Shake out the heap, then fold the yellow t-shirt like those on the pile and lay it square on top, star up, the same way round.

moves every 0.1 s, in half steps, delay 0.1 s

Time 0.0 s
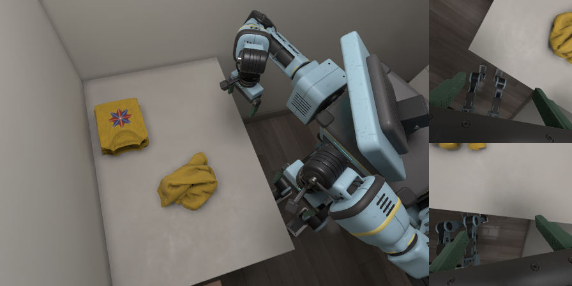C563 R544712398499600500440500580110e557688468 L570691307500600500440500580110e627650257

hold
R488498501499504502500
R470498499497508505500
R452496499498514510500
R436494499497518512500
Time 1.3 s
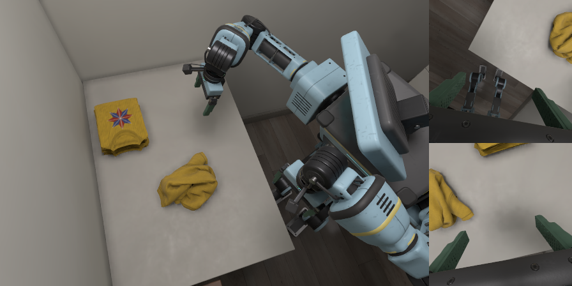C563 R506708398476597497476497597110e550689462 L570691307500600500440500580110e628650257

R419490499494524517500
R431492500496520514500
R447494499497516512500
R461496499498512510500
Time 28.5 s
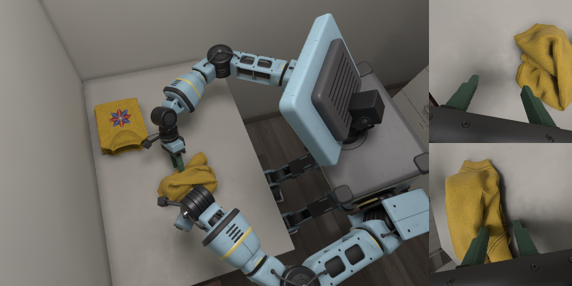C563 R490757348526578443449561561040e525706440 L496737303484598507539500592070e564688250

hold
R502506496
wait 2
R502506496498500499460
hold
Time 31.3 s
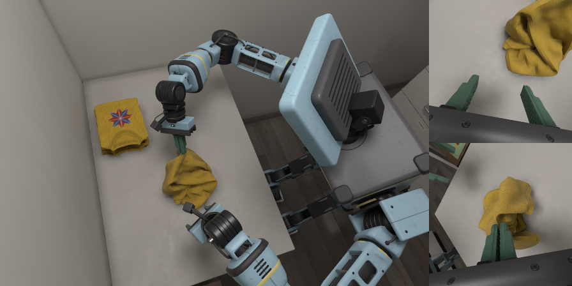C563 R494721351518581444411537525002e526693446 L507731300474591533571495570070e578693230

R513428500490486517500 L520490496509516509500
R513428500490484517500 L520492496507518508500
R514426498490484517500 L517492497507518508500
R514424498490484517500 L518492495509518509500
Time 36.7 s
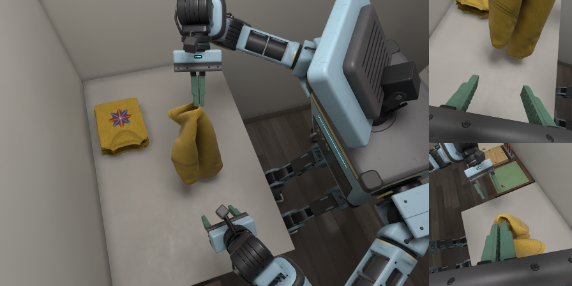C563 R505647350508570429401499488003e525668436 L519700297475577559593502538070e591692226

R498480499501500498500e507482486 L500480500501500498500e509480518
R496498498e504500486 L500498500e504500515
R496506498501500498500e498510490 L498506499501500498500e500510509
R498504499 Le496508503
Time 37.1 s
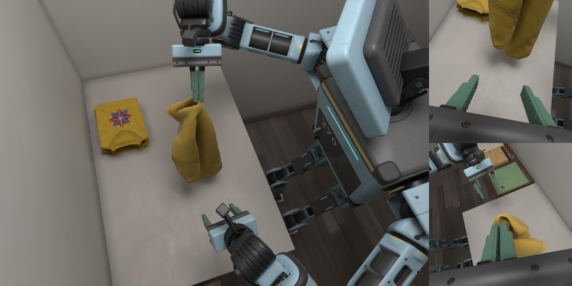C563 R505645350509571430401500488003e526664433 L519698297476576560593500538070e592689230

L500492500
hold
hold
hold
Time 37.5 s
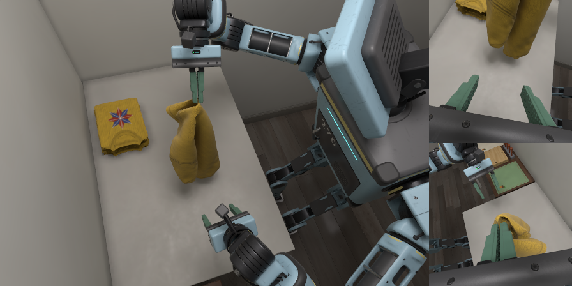C563 R505645350509571430401500488003e526665432 L519698297476576560593500537070e592690230

hold
hold
hold
hold
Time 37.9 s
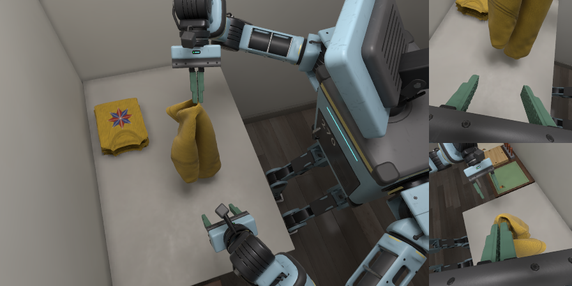C563 R505645350509571430401500488003e526665432 L519698297476576560593500537070e592690230

hold
hold
hold
hold
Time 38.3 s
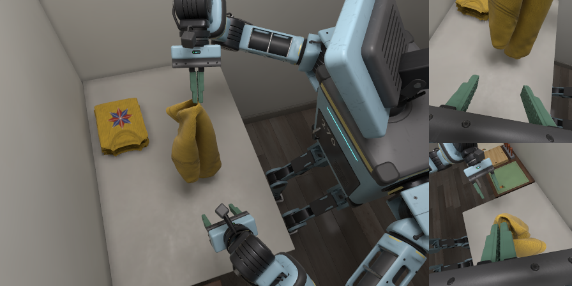C563 R505645350509571430401500488003e526665432 L519697297476576560593500538070e592690230

hold
hold
hold
hold
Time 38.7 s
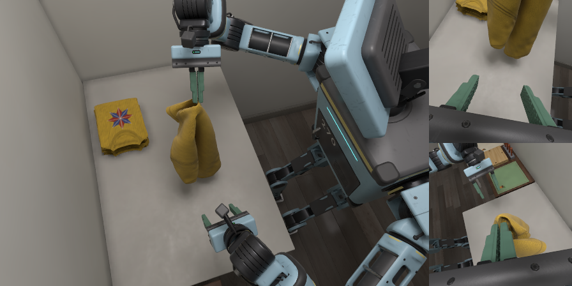C563 R505644350509571430401500488003e526665432 L519697297476576560593500538070e592690230

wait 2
R504500500498496499500 L497496505503506499500
R510500502498490499500 L495494511504512500500
R514498504496486498500 L492492516506516501500
R518498504496484498500 L493490519507518499500
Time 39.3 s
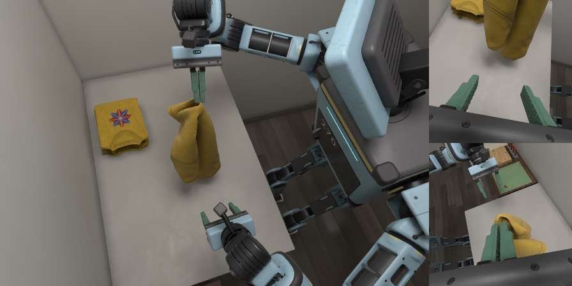C563 R506645351512570430401500483003e526666432 L518697299479575563595499532070e591690231

R518498504496482498500 L492490521510522498500
R520498505496482498500 L492488521509524500500
R521500503496480498500 L492488521509524500500
R520498505495480497500e501498503 L491488520511522501500
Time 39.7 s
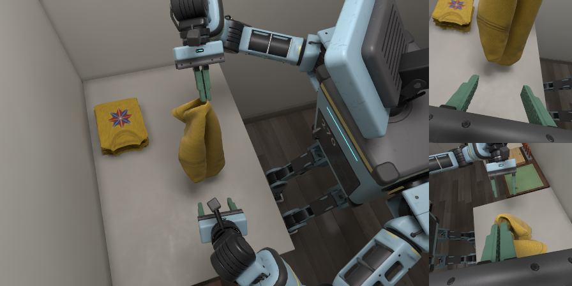C563 R510644352522568430405501470003e526667431 L516694303491571570599497515070e585690236

R520498505495480497500e503492512 L491490520511522501500
R520496505496482498500e503494508 L492488521509524500500
R519500507497482496500 L492488521510524498500
R519498507495482497500 L491486518509522500500
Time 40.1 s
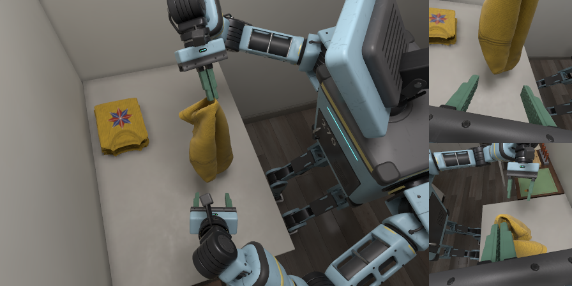C563 R515644353534565432410501456003e526666432 L515692308505565576600496497070e579688243

R520500505495480497500e499500502 L491490518509522500500
R522498506496480498500e501490507 L493488519509524500500
R519496507496482498500e501494503 L493488519509524500500
R519496507496482498500 L493486519509522500500
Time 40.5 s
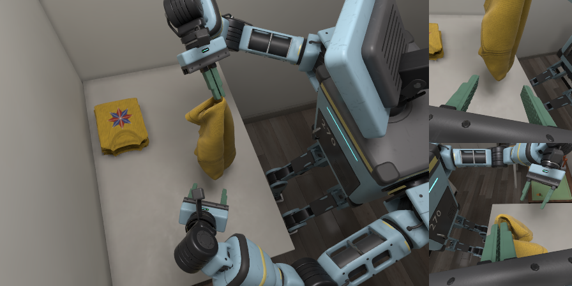C563 R519644354544563436417501444003e526666432 L513689312519559578598497479070e573685250

R520500505497480496500 L491490518510522498500
R520500505495480497500 L491488518510522498500
R517498506496482498500e500504496 L492490516509520500500
R515498505496486498500e501494503 L495492515506518501500
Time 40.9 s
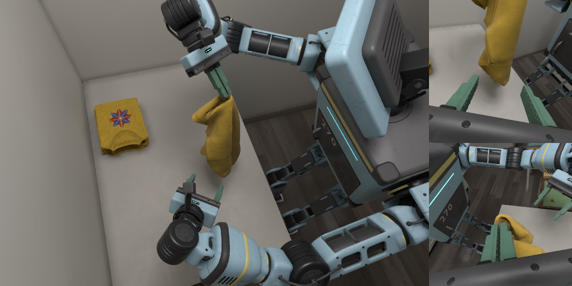C563 R523644356554560441427500432003e526667431 L511687316533553578593498462070e567679261

R512498503498490499500e501492507 L495492511504514500500
R509500504498492499500e501494507 L497494507504510500500
L498498504
hold
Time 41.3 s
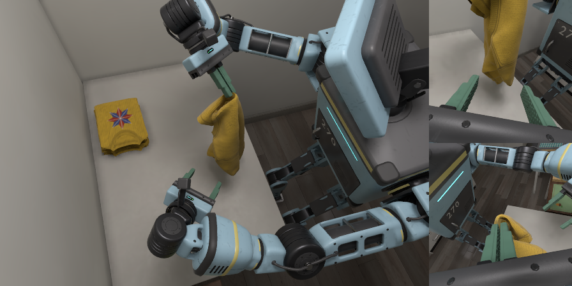C563 R525643357559559445432500427003e526666432 L510685318540550577589500454070e563673269

hold
hold
hold
hold
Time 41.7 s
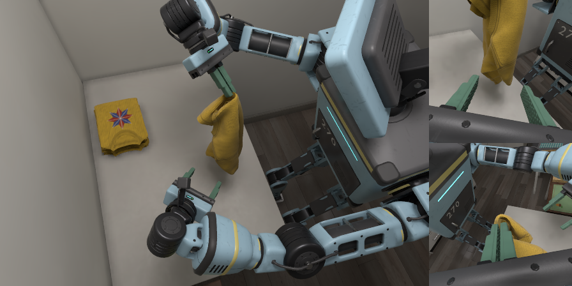C563 R525643357559559445432500427003e526666432 L510685318540550577589500454070e563673269

hold
hold
hold
hold
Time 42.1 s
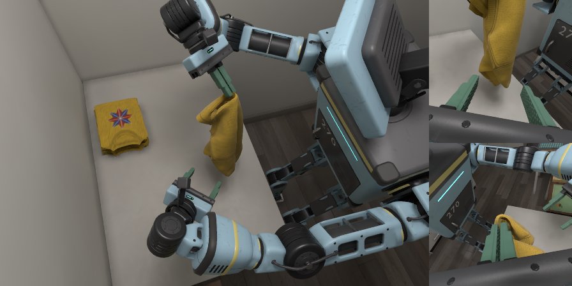C563 R525643357559559445432500427003e526666432 L510685318540550577589500454070e563673269

hold
hold
hold
hold
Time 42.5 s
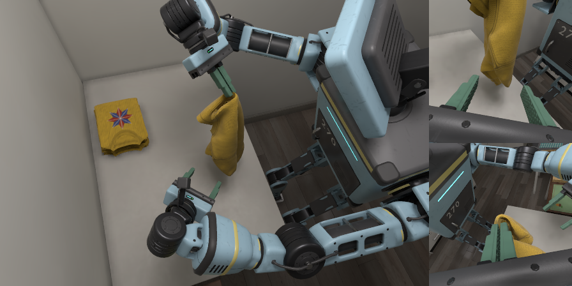C563 R525643357559559445432500427003e526666432 L510685318540550577589500454070e563673269

L500500500500502500500
hold
hold
hold
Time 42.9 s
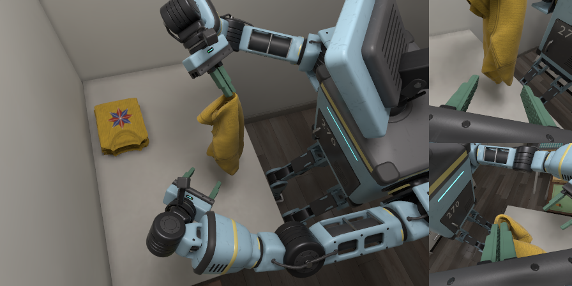C563 R525643357559559445432500427003e526666432 L510685318541550576588500453070e563672270

hold
hold
hold
hold
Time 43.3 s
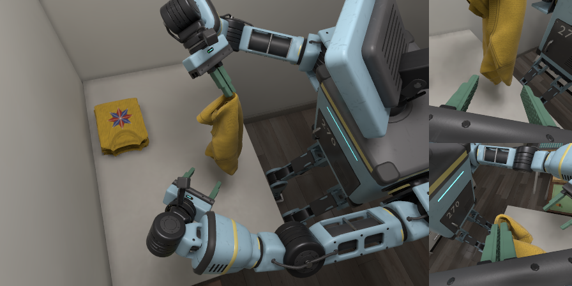C563 R525643357559559445432500427003e526666432 L510685318541550576588500453070e563672270

hold
hold
hold
hold
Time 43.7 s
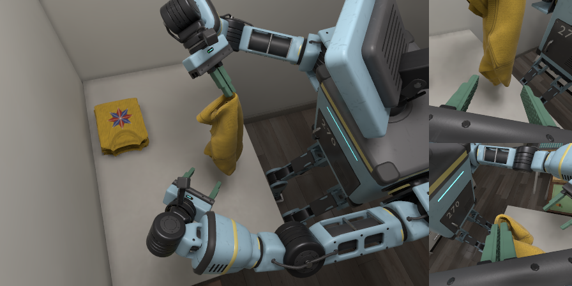C563 R525643357559559445432500427003e526666432 L510685318541550576588500453070e563672270

hold
hold
hold
hold
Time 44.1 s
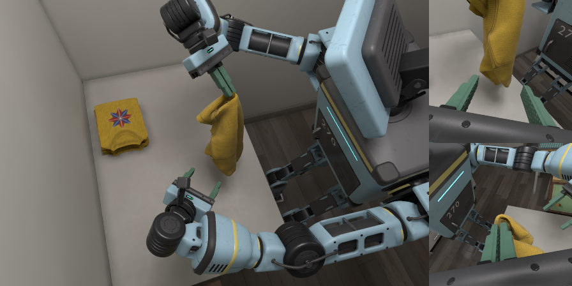C563 R525643357559559445432500427003e526666432 L510685318541550576588500453070e563672270

hold
hold
hold
hold
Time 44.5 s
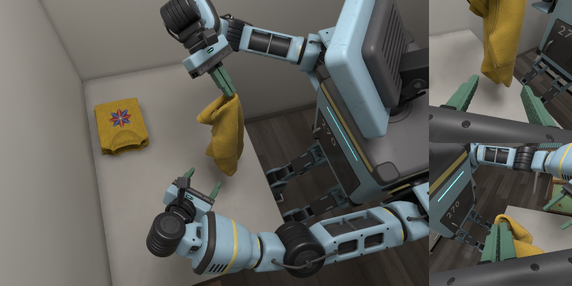C563 R525643357559559445432500427003e526666432 L510685318541550576588500453070e563672270

hold
hold
hold
hold
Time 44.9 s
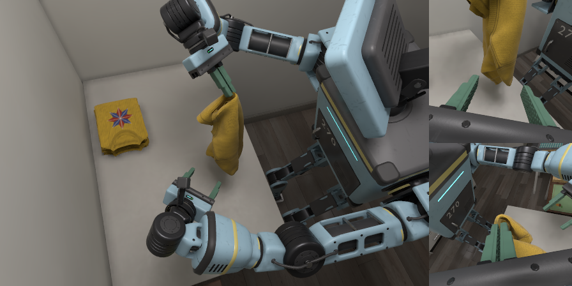C563 R525643357559559445432500427003e526666432 L510685318541550576588500453070e563672270

hold
hold
hold
hold
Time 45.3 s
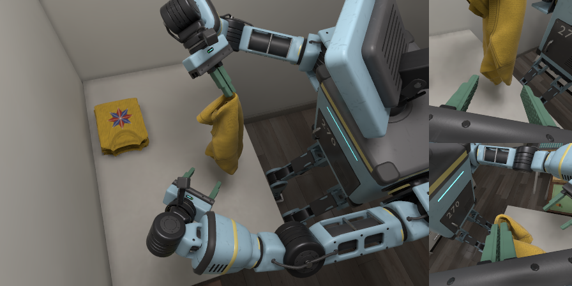C563 R525643357559559445432500427003e526666432 L510685318541550576588500453070e563672270

hold
hold
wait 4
R506500501499496497500 L507502503500502500490
R511500501497492496500 L514504507501506498500
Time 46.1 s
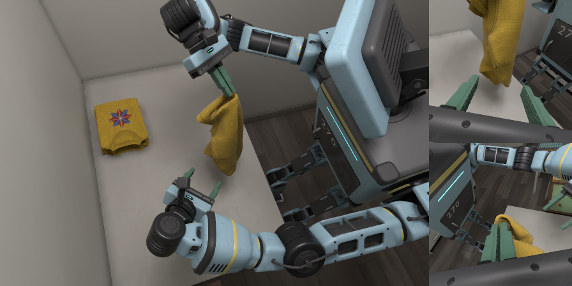C563 R525643357559559445432500427003e526666432 L510685318541550576588500453070e563672270

R514500502497488496500 L518504509504508497500
R518500504496486494500 L523504513504510497500e503512493
R521500503497484492500 L526506515504510497500e505510489
R521500503497484492500 L527504513504512497500e504508491
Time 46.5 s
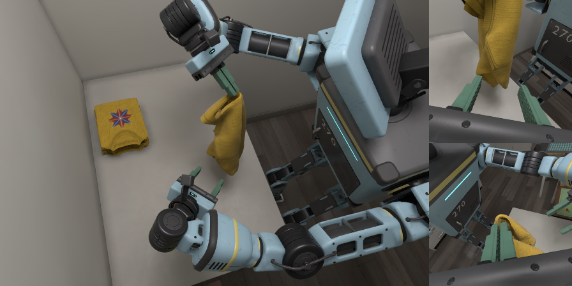C563 R528643357565556448438500422003e526667430 L514686320546548575585499448060e564675269

R522500504494484493500 L527504513504512497500e504504491
R522504506494484493500 L527508513504512497500e502506490
R520500505496482494500 L526502515505512498500e503504493
R520502505497482492500 L526506515504512495500e502508496
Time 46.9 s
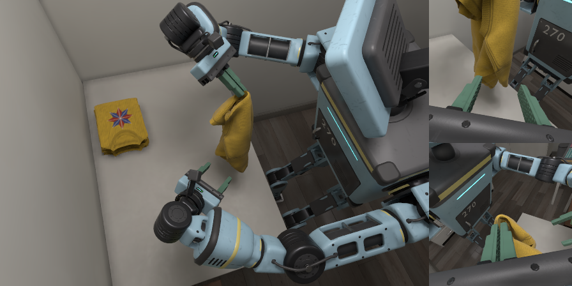C563 R533644358574550455448501415003e526670429 L520687323553545571580499440060e565676266

R521500503497484492500 L527506513504512497500e502512501
R520502505496484494500 L527506513504512497500e503516504
R522500506494484493500 L526502515504512497500e503514504
R520502505495484491500 L527506513504512497500e501516503
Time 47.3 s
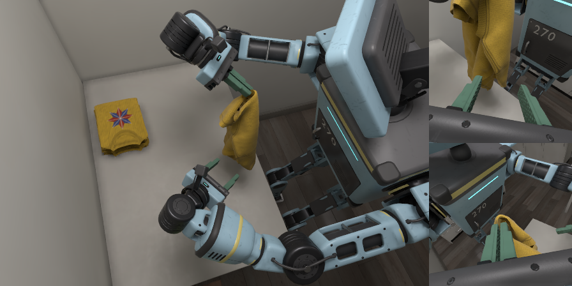C563 R537644360582546464459501409003e525672426 L526688326561542568574500433060e565679266

R518500504496486494500 L523506511504510497500e502510501
R516498503498488495500 L520504509504508497500e500504500
R512500503497490496500 L516502508504508497500e501500498
R508502502497492496500 L513502506501506498500e499498497
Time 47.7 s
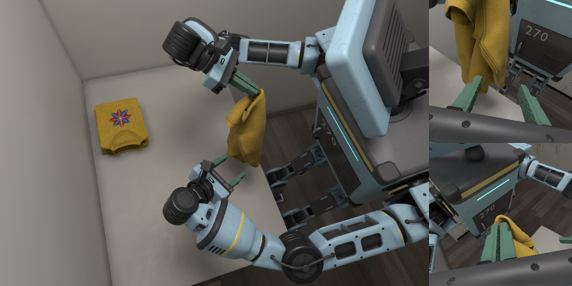C563 R541644361587540472469500405003e525675424 L531689329567539564569500428060e566681266

L505500503
R502500501
hold
hold
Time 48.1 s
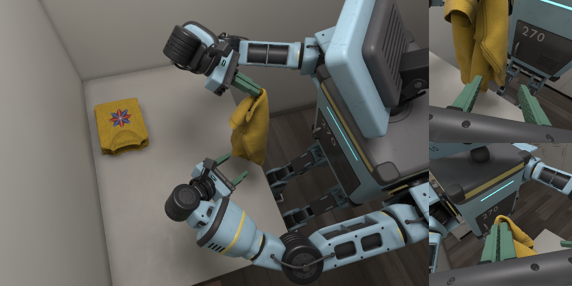C563 R543644361589539475473500404003e525676423 L533690330569538562567500426060e566681266

hold
hold
hold
hold
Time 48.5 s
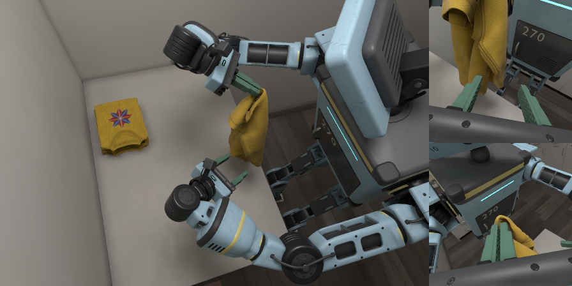C563 R543644361589539475473500404003e525676423 L533690330569538562567500426060e566681266

hold
hold
hold
hold
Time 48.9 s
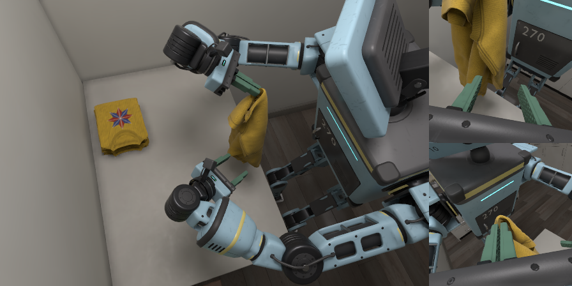C563 R543644361589539475473500404003e525676423 L533690330569538562567500426060e566681266

hold
hold
hold
hold
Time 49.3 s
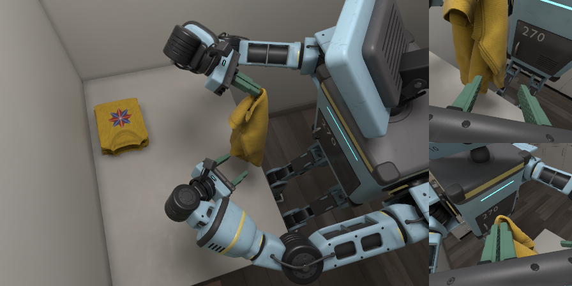C563 R543644361589539475473500404003e525676423 L533690330569538562567500426060e566681266

L507504508500500500495
L516508517
L524512525
L527514531
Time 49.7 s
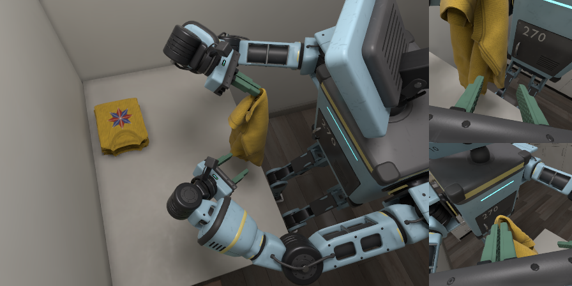C563 R542644361589539475473500404003e525676423 L535690331569538562567500426055e566683265

L530514534
L530514534
L531516532e507518494
L529514532e506514496
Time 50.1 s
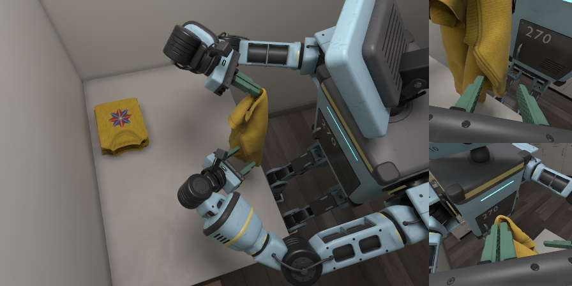C563 R542644361589539475473500404003e525676423 L541693339569538562567500426055e568688265

L522512524
L515508516
R500500500
L502500501
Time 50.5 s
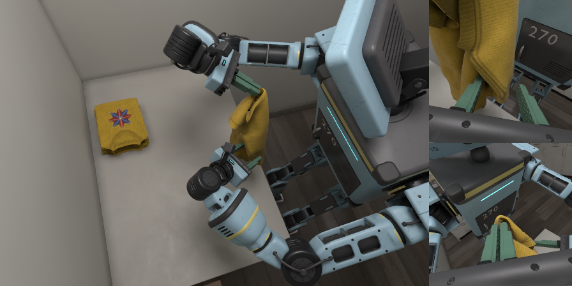C563 R543644361589539475473500404003e525676423 L546696344569538562567500426055e569691264

hold
hold
hold
hold
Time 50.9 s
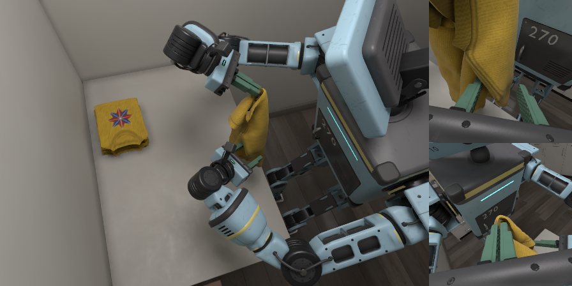C563 R543644361589539475473500404003e525676423 L547696344569538562567500426055e569691264

hold
hold
hold
hold
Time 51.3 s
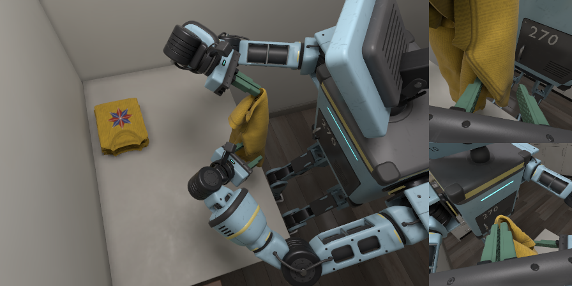C563 R543644361589539475473500404003e525676423 L547696344569538562567500426055e569691264

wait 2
L500500500500500500460
L500500500500500500460
L500500500500500500460
L500500500500500500490
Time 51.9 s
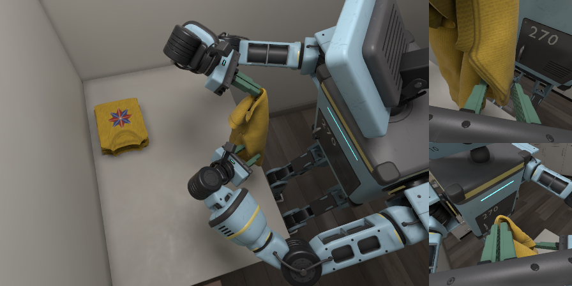C563 R543644361589539475473500404003e525676423 L547696344569538562567500426033e569691264

L500500500500500500491
L500500500500500500490
L500500500500500500492
L500500500500500500494
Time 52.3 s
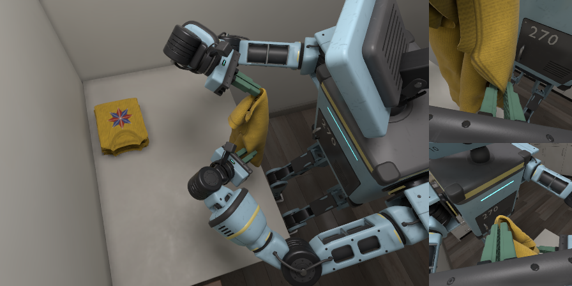C563 R543644361589539475473500404003e525676423 L547696344569538562567500426013e569691264

L500500500500500500494
hold
hold
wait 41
R494498499501504503500 L496492489499494502500
